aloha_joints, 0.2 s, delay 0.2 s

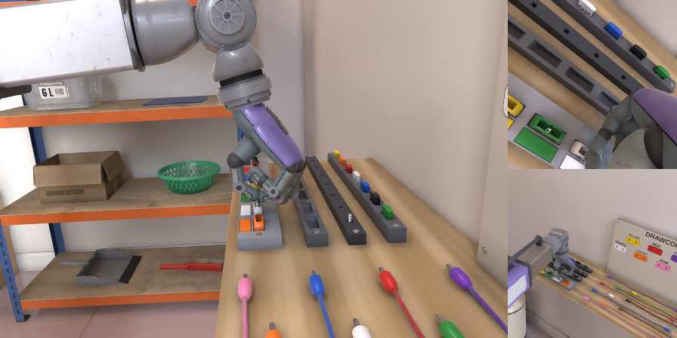R joints -22 95 119 -5 -82 13, 627 233 22, -38 -9 -92, 91 13 -39, 0, tips 18 40 103, 20 53 102, 7 34 79, -8 29 71, -18 31 64. Torso joints 501. Base. Camera 740 -242 212, -22 94 -28, 98 21 -5
[-0.378, 1.655, 0.119, -0.083, -1.426, 0.225, 0.00, 0.018, 0.040, 0.103, 0.020, 0.053, 0.102, 0.007, 0.034, 0.079, -0.008, 0.029, 0.071, -0.018, 0.031, 0.064, 0.501, 0.000, 0.000, 0.000]

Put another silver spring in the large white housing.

[-0.377, 1.658, 0.119, -0.083, -1.428, 0.224, 0.00, 0.018, 0.042, 0.102, 0.020, 0.053, 0.102, 0.007, 0.034, 0.079, -0.008, 0.029, 0.070, -0.017, 0.032, 0.065, 0.501, 0.000, 0.000, 0.000]
